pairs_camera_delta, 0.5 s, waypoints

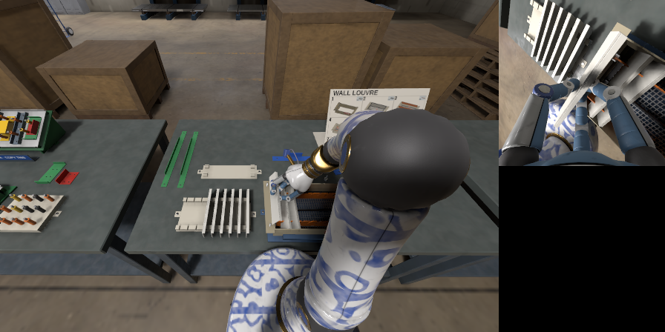R 94 94 654, -55 54 64, 84 36 41, 0, tips 0 -12 146, 5 2 146, -6 3 146. Base. Head 0 49. Camera 1547, 0 -66 -75

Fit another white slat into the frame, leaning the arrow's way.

position x=+146 y=+12 z=+16 rotation rx=-0.4 ry=-8.5 rz=+7.3 grip=+1 thumb thumb_x=+0 thumb_y=+12 thumb_z=-6 index index_x=-16 index_y=-9 index_z=-11 middle middle_x=+16 middle_y=-8 middle_z=-10 | base forward=+0 left=+0 turn_left=+0.0
